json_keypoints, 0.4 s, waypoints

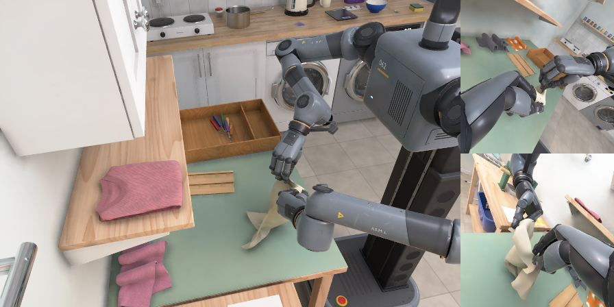R 430 45 1010, 13 12 -98, 74 65 18, 0, tips 17 45 121, 25 58 125, 6 56 124, -13 52 121. L 412 132 1021, -63 -63 -45, -76 61 22, 0, tips 16 -42 124, 24 -53 126, 6 -48 124, -14 -43 56. Base. Camera 681 720 1699, -9 -76 -64, -99 16 -5
{"right": {"points": [414.3, 30.1, 1128.3, 422.9, 38.6, 1008.5, 437.7, 51.5, 1012.1], "thumb": [16.5, 45.2, 121.2], "index": [24.5, 58.3, 124.8], "middle": [5.6, 56.5, 123.7], "ring": [-13.0, 51.7, 120.8]}, "left": {"points": [488.0, 208.2, 1074.5, 404.4, 138.5, 1022.8, 419.7, 126.3, 1018.5], "thumb": [16.4, -41.7, 124.3], "index": [24.0, -53.3, 125.8], "middle": [5.6, -48.5, 124.2], "ring": [-13.5, -42.7, 56.2]}, "base": [0.0, 0.0, 0.000]}

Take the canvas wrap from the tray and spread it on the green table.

{"right": {"points": [414.9, 28.6, 1127.3, 423.7, 36.3, 1007.5, 438.5, 49.3, 1011.1], "thumb": [19.7, 62.4, 112.8], "index": [23.4, 42.8, 118.8], "middle": [5.6, 50.7, 121.1], "ring": [-13.1, 51.7, 120.8]}, "left": {"points": [488.6, 209.1, 1074.7, 404.9, 139.5, 1023.2, 420.1, 127.2, 1019.0], "thumb": [19.2, -63.9, 114.5], "index": [22.9, -37.4, 119.4], "middle": [5.6, -39.2, 119.0], "ring": [-13.4, -42.1, 56.7]}}
